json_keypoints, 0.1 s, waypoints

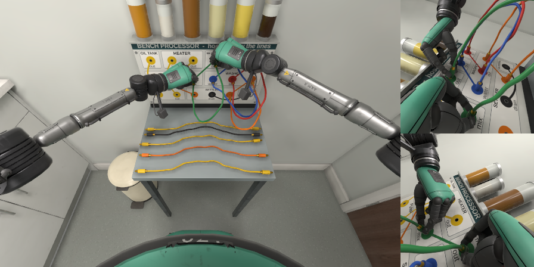R 657 -52 249, 69 28 -66, 21 80 56, 1, tips 8 34 124, 17 54 126, 7 45 63, -10 43 56, -22 42 51. L 655 29 170, 68 -36 -64, -10 82 -57, 1, tips 13 -35 124, 16 -57 125, 6 -45 62, -10 -43 56, -22 -42 51. Base. Head 0 50. Camera 97 0 579, 60 0 -80, 0 -100 0
{"right": {"points": [573.5, -85.5, 328.5, 654.5, -60.1, 243.0, 659.0, -43.4, 254.8], "thumb": [8.1, 33.6, 123.9], "index": [17.3, 53.7, 125.5], "middle": [6.8, 45.3, 62.8], "ring": [-10.1, 43.0, 56.3], "little": [-21.7, 41.7, 51.1]}, "left": {"points": [573.7, 72.8, 247.0, 654.1, 37.9, 164.3, 656.2, 21.1, 176.1], "thumb": [12.7, -35.2, 124.4], "index": [16.0, -56.6, 125.0], "middle": [6.4, -45.1, 62.3], "ring": [-9.8, -42.9, 55.9], "little": [-22.3, -41.9, 50.7]}, "base": [0.0, 0.0, 0.000], "head": [0.002, 0.873]}

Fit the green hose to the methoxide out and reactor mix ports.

{"right": {"points": [580.6, -86.2, 326.3, 662.8, -60.8, 242.1, 666.9, -44.8, 253.3], "thumb": [14.1, 59.3, 114.1], "index": [20.5, 31.6, 115.1], "middle": [6.8, 45.4, 62.7], "ring": [-10.5, 43.4, 56.5], "little": [-21.4, 41.2, 51.4]}, "left": {"points": [580.5, 73.3, 244.9, 661.1, 38.7, 162.3, 663.2, 22.4, 173.6], "thumb": [16.3, -59.8, 114.3], "index": [20.3, -35.7, 115.4], "middle": [6.2, -43.9, 63.5], "ring": [-9.9, -43.0, 55.9], "little": [-21.5, -41.7, 50.9]}, "base": [0.5, 0.0, 0.000]}
